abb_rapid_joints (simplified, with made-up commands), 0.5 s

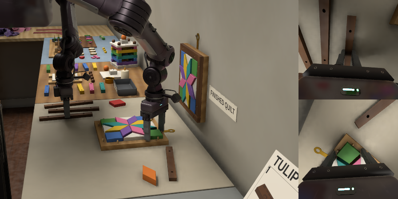R joints 66 16 -108 69 -59 -14 8, 459 -78 34, 0 0 -100, -70 -71 0, 83. L joints 48 58 -121 118 -30 -46 -47, 168 210 20, 0 0 -100, 6 -100 0, 21. Torso joints 892. Base. Camera 151 -1359 600, 21 92 -32, 98 -22 1
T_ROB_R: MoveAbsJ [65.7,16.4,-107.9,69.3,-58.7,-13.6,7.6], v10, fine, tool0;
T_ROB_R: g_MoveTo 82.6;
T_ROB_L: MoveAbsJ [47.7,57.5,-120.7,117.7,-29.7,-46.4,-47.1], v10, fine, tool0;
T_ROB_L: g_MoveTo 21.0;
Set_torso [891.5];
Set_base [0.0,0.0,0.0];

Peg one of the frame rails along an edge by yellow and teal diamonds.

T_ROB_R: MoveAbsJ [68.3,19.0,-108.4,73.6,-59.8,-12.9,9.3], v50, fine, tool0;
T_ROB_L: MoveAbsJ [51.0,59.7,-119.9,123.4,-36.5,-47.8,-40.4], v80, fine, tool0;
T_ROB_L: g_MoveTo 13.1;
Set_base [-0.1,0.0,0.0];
